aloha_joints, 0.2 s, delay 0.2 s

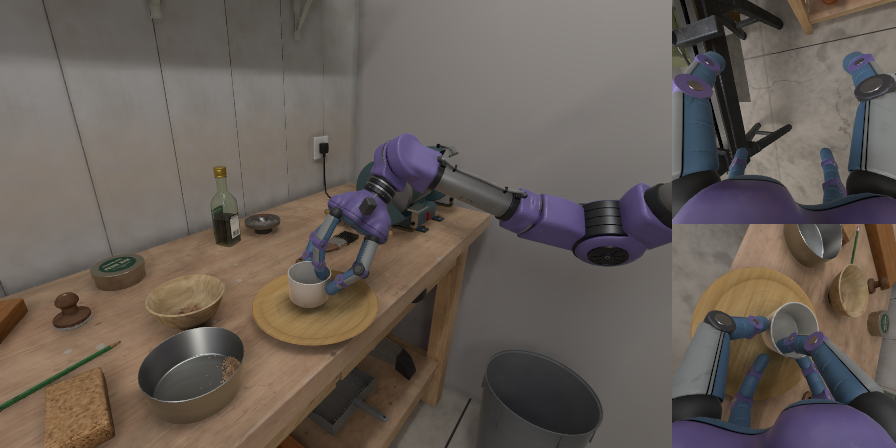R joints 19 34 92 88 -93 76, 687 -363 71, 50 44 -75, 70 -71 5, 61, tips 0 -42 180, -1 -1 170, 0 39 180, -48 0 179. L joints 17 109 134 -115 92 -67, 467 413 332, 41 15 -90, 15 -98 -9, 195, tips 0 110 179, 110 0 179, 0 -110 179, -110 0 179. Camera 565 177 402, 16 -91 -38, -98 -18 1
[0.289, 1.901, 2.332, -2.013, 1.609, -1.161, 1.00, 0.000, 0.110, 0.179, 0.110, 0.000, 0.179, 0.000, -0.110, 0.179, -0.110, 0.000, 0.179, 0.335, 0.597, 1.602, 1.543, -1.627, 1.322, 0.31, 0.000, -0.042, 0.180, -0.001, -0.001, 0.170, 0.000, 0.039, 0.180, -0.048, 0.000, 0.179]

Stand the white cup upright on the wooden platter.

[0.287, 1.907, 2.332, -2.009, 1.605, -1.158, 1.00, 0.000, 0.110, 0.179, 0.110, 0.000, 0.179, 0.000, -0.110, 0.179, -0.110, 0.000, 0.179, 0.305, 0.631, 1.555, 1.634, -1.513, 1.218, 0.24, 0.000, -0.038, 0.179, -0.006, 0.000, 0.166, 0.000, 0.037, 0.179, -0.048, 0.000, 0.179]
